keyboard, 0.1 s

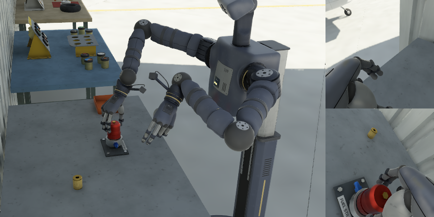R -178 858 1658, 0 100 0, -61 0 -79, 63, tips 15 8 125, 24 86 126, 6 86 125, -10 40 66, -22 39 60. L -24 722 1341, -45 89 5, 12 0 99, 64, tips 15 -7 125, 24 -87 126, 6 -86 125, -10 -40 66, -21 -39 60. Base. Camera 962, 2 42 91, 100 -4 0

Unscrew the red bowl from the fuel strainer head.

R> e10 x1
